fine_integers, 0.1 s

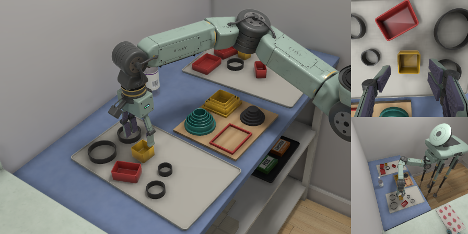R 715 279 83, 1 0 -100, 99 -10 1, 67. Base. Camera 49 944 883, 49 -61 -62, -81 -59 -6
71529,27934,8322,23297,20998,52,6706,0,0,0

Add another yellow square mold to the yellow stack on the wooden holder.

71430,27924,6622,23315,21002,108,6022,4,0,-1
